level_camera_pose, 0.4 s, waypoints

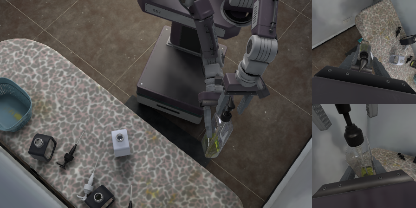R 241 1232 421, 4 27 -96, -98 -18 -9, 51. L 260 1108 461, -15 95 -27, -98 -18 -9, 60. Camera 2107, 2 92 40, 100 -2 0
R560808355504527404402482491051 L565777365485595473402482491060

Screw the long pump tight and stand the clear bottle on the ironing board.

R552810353495533406401485500046 L567763369485595473402482491060
